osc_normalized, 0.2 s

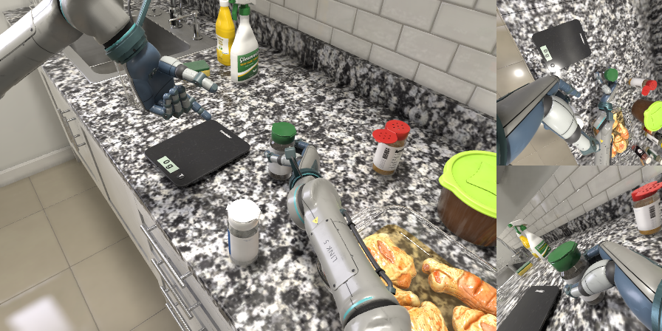R 723 103 65, 14 92 -37, 99 -16 -1, 43, tips 20 23 127, 24 82 123, 3 80 125, -13 105 119, -28 102 98. L 547 140 260, 27 -88 -38, -22 -44 87, 55, tips 15 10 122, 21 -92 122, 5 -29 74, -7 -26 69, -18 -29 65. Camera 206 -231 579, 57 47 -67, 64 -77 0

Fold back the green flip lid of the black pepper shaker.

[-0.094, 0.007, 0.051, 0.000, 0.002, 0.101, 0.40, 0.000, 0.000, 0.000, 0.000, 0.000, 0.000, 0.000, 0.000, 0.000, 0.000, 0.000, 0.000, 0.000, 0.000, 0.000, 0.028, 0.000, -0.027, 0.000, 0.000, 0.000, -0.19, 0.000, 0.000, 0.000, 0.000, 0.000, 0.000, 0.000, 0.000, 0.000, 0.000, 0.000, 0.000, 0.000, 0.000, 0.000]
